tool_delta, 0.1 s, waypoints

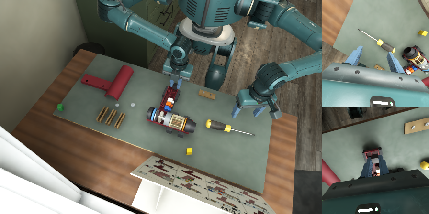R 88 754 586, -1 100 0, 94 0 -34, 19. L 327 683 407, -1 100 0, -100 -1 -9, 72. Base. Camera 839, 3 85 53, 100 -3 0

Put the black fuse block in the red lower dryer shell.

R500500506500500501497 L499500499 B500500501
